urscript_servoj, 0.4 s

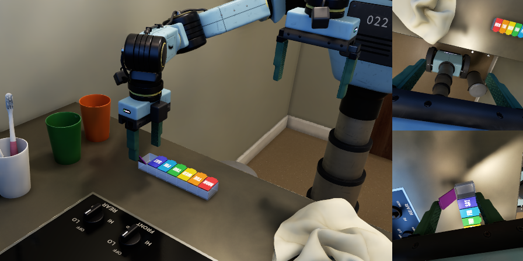R joints 65 39 -56 73 66 -99 114, 548 -316 962, 1 0 -100, -100 -3 -1, 64. L joints 105 7 -87 83 -75 96 -102, 420 -37 1152, 0 0 -100, 0 -100 0, 110. Torso joints 335. Camera 1099 153 1412, -74 -46 -49, -56 83 6
servoj([1.1270, 0.6800, -0.9861, 1.2704, 1.1507, -1.7203, 1.9975]) # right
rq_move(107) # right
servoj([1.8367, 0.1135, -1.5171, 1.4573, -1.3162, 1.6814, -1.7768]) # left
rq_move(0) # left
set_torso([0.335])

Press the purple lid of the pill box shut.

servoj([1.0626, 0.8077, -0.9816, 1.5115, 1.2058, -1.7333, 2.1123]) # right
